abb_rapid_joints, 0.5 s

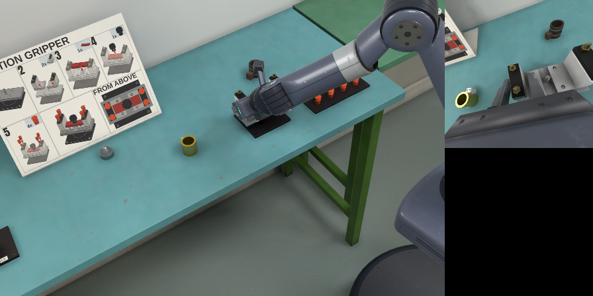R joints -34 43 85 110 -32 97, 615 245 80, 74 -10 -67, -14 -99 1, 38. Torso joints 471. Base. Camera -203 880 1030, 57 -38 -73, -63 -77 -9
MoveAbsJ [-34.4,43.3,84.9,110.3,-32.4,97.4], vmax, fine, tool0;
g_MoveTo 37.8;
Set_torso [471.4];
Set_base [0.0,0.0,0.0];

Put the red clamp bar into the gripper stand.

MoveAbsJ [-33.0,33.6,86.1,116.2,-32.9,83.6], vmax, fine, tool0;
g_MoveTo 45.8;
Set_base [0.0,-0.1,0.0];
